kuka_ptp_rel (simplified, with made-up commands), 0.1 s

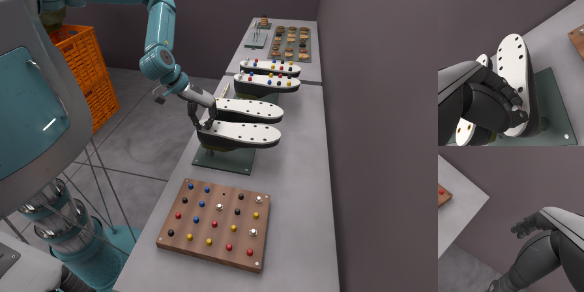R joints 30 35 -29 137 24 -107 46, 407 -196 241, 0 0 -100, 100 0 0, 96, tips 15 -12 123, 21 106 124, 4 106 125. L joints 72 70 -107 131 20 -76 108, 371 325 120, -1 0 -100, -89 -46 0, 8, tips 20 -34 125, 24 -59 126, 6 -55 125. Torso joints 401. Base. Camera 627 -219 586, -26 68 -68, 94 34 -1

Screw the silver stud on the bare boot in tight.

R: PTP_REL {A1 0.05, A2 -0.02, A3 0.00, A4 -0.05, A5 0.02, A6 -0.02, A7 -0.02}
L: PTP_REL {A1 0.92, A2 3.20, A3 -0.63, A4 -1.50, A5 1.29, A6 10.81, A7 -11.91}
L: GRIP(0.0)
L: SET_thumb({thumb_x -1.6, thumb_y 2.2, thumb_z 1.3})
L: SET_middle({middle_x 0.2, middle_y -2.8, middle_z 1.5})
